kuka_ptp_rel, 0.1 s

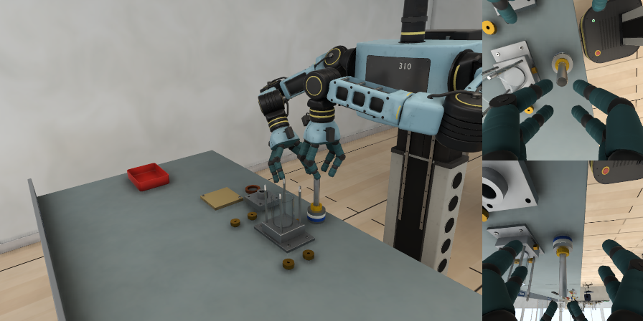R joints 36 59 -46 127 -97 68 61, 392 -105 105, 8 57 -82, -99 14 0, 93, tips 19 -55 131, 19 55 131, -19 55 131, -19 -54 131. L joints 81 21 -79 103 -96 100 -115, 411 15 155, 0 0 -100, -96 27 0, 23, tips 18 20 131, 19 -19 131, -19 -19 131, -19 20 131. Torso joints 716. Base. Camera 1025 622 530, -49 -79 -37, -83 55 -6

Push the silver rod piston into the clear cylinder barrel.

R: GRIP(93.7)
L: PTP_REL {A1 -0.55, A2 0.15, A3 -0.51, A4 0.04, A5 -0.64, A6 -0.59, A7 -0.14}
